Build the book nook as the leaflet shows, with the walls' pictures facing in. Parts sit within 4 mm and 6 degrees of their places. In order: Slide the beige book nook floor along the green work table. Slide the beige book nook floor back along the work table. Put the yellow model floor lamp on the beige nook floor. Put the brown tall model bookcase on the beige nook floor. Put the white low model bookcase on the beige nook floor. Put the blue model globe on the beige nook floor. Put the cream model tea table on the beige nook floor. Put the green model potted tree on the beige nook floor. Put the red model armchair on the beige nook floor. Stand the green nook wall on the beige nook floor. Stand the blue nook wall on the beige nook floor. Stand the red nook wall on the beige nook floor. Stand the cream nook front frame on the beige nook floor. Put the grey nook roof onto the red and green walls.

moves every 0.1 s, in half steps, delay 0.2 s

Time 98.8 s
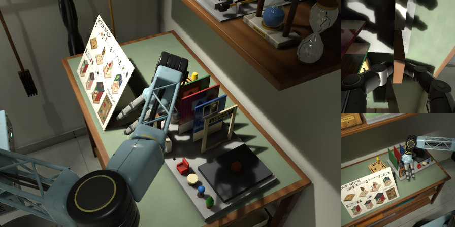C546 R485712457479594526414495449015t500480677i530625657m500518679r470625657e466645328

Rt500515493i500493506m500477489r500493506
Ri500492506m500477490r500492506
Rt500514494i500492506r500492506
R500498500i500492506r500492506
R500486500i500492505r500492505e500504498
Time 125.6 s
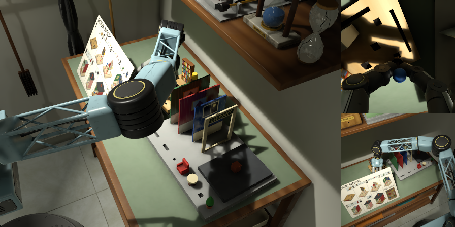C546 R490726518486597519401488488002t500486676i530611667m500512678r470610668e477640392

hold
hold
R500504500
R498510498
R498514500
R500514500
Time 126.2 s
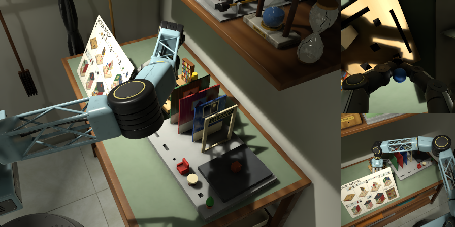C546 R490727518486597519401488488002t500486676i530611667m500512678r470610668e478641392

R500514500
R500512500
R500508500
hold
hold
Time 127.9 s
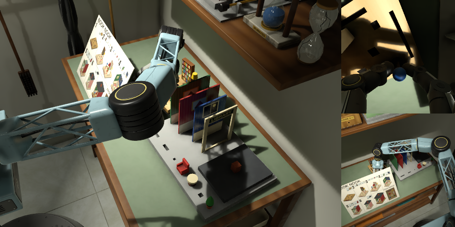C546 R490731518486597519401488488016t500479676i530614665m500519679r470614665e478642393

Ri500505496m500505500r500505496
R500494500t500499500m500501500r500504497
R500472500t500496500m500504500
R502448498t500493500m500507500e496480498
R504430498t500490500m500510500e494474496
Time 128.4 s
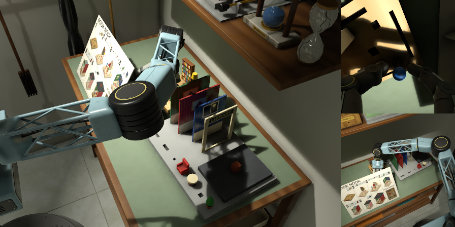C546 R490730518486597519401488488034t500470676i530625657m500527678r470624657e478642393

R512426495502496496500e493466490
R533426478505488488500e491460474
R552434457505480480500e490462453
R553446435505476476500e490464429
R538454424505472472500e486462413
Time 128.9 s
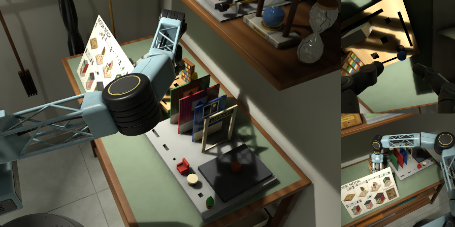C546 R495712515490597521402494482054t500461676i530625657m500538678r470625657e476634389

R518456411505472470500e479456399
R505456406503474472500e471454394
R493450404499474474500e463448396
R485440405497476476500e459448406
R479436407493480480500e454446414
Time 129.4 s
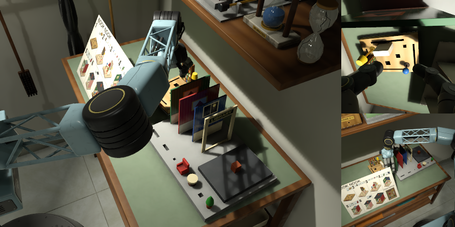C546 R502700493509596525411519459054t500460676i530624657m500538678r470625657e471624366

R477438407489484485500e450446423
R485448403487488489500e451454431
R493464396484490493500e453466434
R508484390482494497500e461478438
R518504389480496499500e467490444
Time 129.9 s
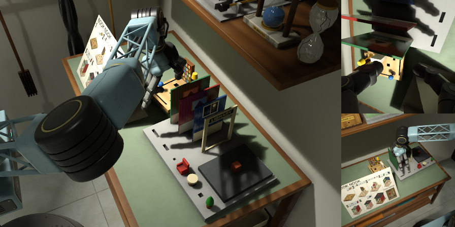C546 R497685468521596520423529444054t500460676i530624657m500538678r470625657e459610343

R523518391482496501500e473498449
R525530393482498503500e476504453
R525540397480498503500e480504461
R525550401480498501500e484508467
R527558405480498503500e489512471
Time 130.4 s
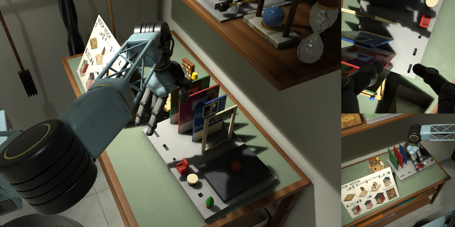C546 R502688439521598506425520437054t500460676i530624657m500538678r470625657e450608327

R529562407480498503500e495516478
R532568416480496503500e501518484
R534572420480496503500e508522492
R536576428480498505500e516526501
R537576440482498505500e524530509
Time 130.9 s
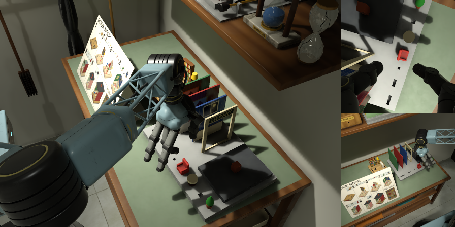C546 R510704415519598490428507431054t500460676i530624657m500538678r470625657e447612320

R528568461488500503500e524530509
R517556479492500502500e520526507
R508532492
R502512500
hold
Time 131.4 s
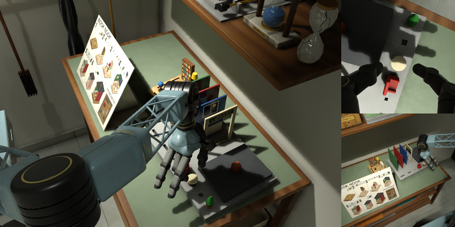C546 R517721403515597479428496430054t500460676i530624657m500538678r470625657e452619320

hold
hold
R498512500t500504500m500497500
R496526498t500505500m500495500
R496536496502502502500t500505500
R498534498t500505500m500495500e508524494
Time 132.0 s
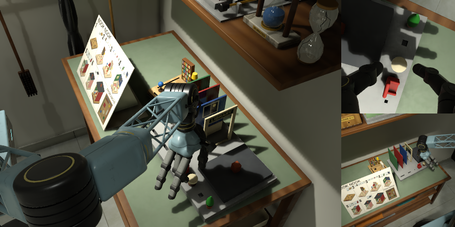C546 R516722403516596479428497430054t500460676i530624657m500538678r470625657e453620320

R500528498t500505500m500495500
R500520500t500505500m500495500
R498510500t500505500m500495500
Rt500505500m500495500
Rt500505500m500495500
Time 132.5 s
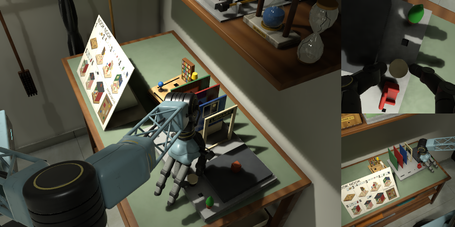C546 R516730402515597480428496431037t500468676i530624657m500529678r470625657e455624320

Rt500501500m500498500
Rt500505498i500497503m500493497r500497503
Rt500508497i500493506m500487495r500493506
Rt500510497i500493506m500486495r500493506
Ri500492506m500486496r500492506
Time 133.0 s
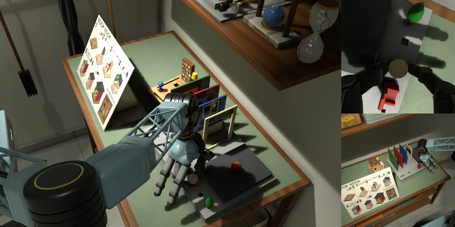C546 R516731402515597480428496431032t500471676i530624657m500527678r470624657e455624320

R500498500i500492506r500492506
R500484500i500492506r500492506
R500470500i500492505r500492505
R496456502i500492505r500492505e488480497
R490448507500498500500i500492505r500492505e486478497
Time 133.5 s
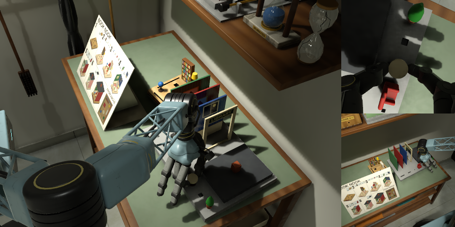C546 R516730402515597480428497431030t500472676i530612667m500526677r470612667e454624320

R473438525502496502500i500492505r500492505e486466505
R456432544502494502500e485458511
R441436561502492504500e493462522
R434446575502490504500e500468530
R436458587504490504500e510476539
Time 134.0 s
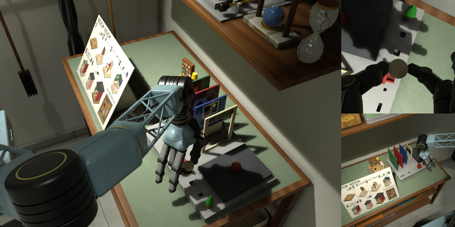C546 R511715407515597481430497429030t500472676i530601674m500526677r470601674e451616321

R437464593504490504500e518482545
R441472595504490504500e523488553
R445476597504490504500e525492557
R447480601506490506500e527494563
R451480604506490506500e529498570
